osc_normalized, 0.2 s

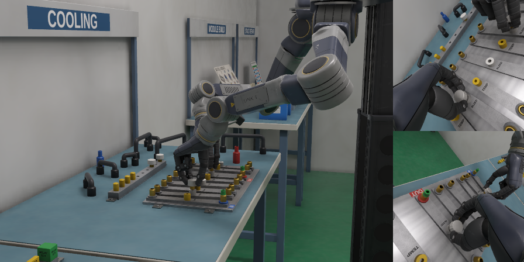R 395 -7 54, 0 0 -100, -16 99 0, 18, tips 14 30 124, 24 63 125, 6 64 125, -10 40 58, -21 40 53. L 443 195 56, 1 1 -100, -78 63 0, 18, tips 15 -30 124, 23 -62 125, 6 -64 125, -10 -40 59, -21 -40 54. Base. Camera 379 1584 440, 4 -98 -18, -100 -4 0

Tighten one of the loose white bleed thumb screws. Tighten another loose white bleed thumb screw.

[0.000, 0.000, 0.000, 0.001, 0.001, -0.349, 0.92, 0.000, 0.000, 0.000, 0.000, 0.000, 0.000, 0.000, 0.000, 0.000, 0.001, 0.005, -0.009, -0.002, 0.006, -0.006, 0.002, 0.006, 0.005, -0.001, 0.013, -0.341, 0.94, 0.000, 0.000, 0.000, 0.000, 0.000, 0.000, 0.000, 0.000, 0.000, 0.000, 0.000, 0.000, -0.002, -0.004, -0.008, 0.000, 0.000, 0.000]
